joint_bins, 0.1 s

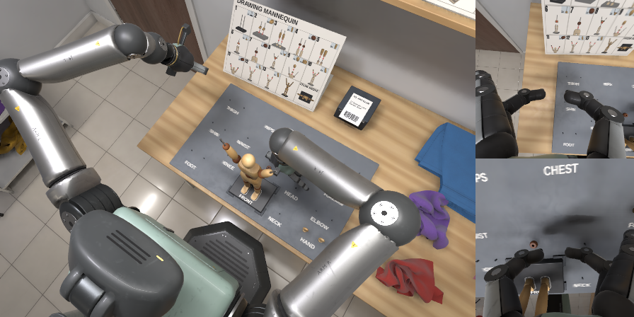R joints 112 17 -118 107 -64 9 -91, 502 -59 77, 8 0 -100, -1 -100 0, 30, tips 0 -25 129, 23 102 129, 0 23 131, -23 101 131. L joints 137 59 -123 112 -69 2 -130, 597 343 263, 50 0 -87, 0 -100 0, 26, tips 0 23 129, 23 -100 132, 0 -21 131, -23 -103 129. Torso joints 649. Base. Camera 213 -159 1049, 22 25 -94, 55 -83 -9

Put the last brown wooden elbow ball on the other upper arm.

123 119 129 120 127 132 130 59 128 128 128 128 128 128 128 128 128 128 128 128 128 128 128 128 128 128 128 54 128 128 128 128 128 128 128 128 128 128 128 128 128 128 128 128
